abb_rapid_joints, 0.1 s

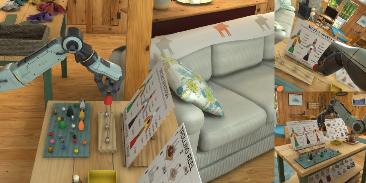R joints 26 38 88 11 -89 2, 740 -240 1122, 6 16 -99, 94 -35 0, 0, tips 20 42 148, 22 69 150, 8 54 77, -14 51 68. Torso joints 755. Camera 200 -1578 1865, 39 80 -45, 91 -42 5
MoveAbsJ [25.6,38.3,87.7,10.6,-89.1,1.8], vmax, fine, tool0;
g_MoveTo 0.4;
Set_thumb [19.6,42.1,148.4];
Set_index [22.0,69.3,150.2];
Set_middle [8.1,53.9,76.7];
Set_ring [-13.5,50.7,68.1];
Set_torso [755.2];

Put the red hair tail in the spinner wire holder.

MoveAbsJ [25.6,37.2,86.8,10.6,-87.1,1.5], vmax, fine, tool0;
g_MoveTo 0.0;
Set_thumb [20.6,49.0,146.4];
Set_index [22.9,62.6,148.1];
Set_middle [8.1,53.9,76.5];
Set_ring [-13.5,50.8,68.1];
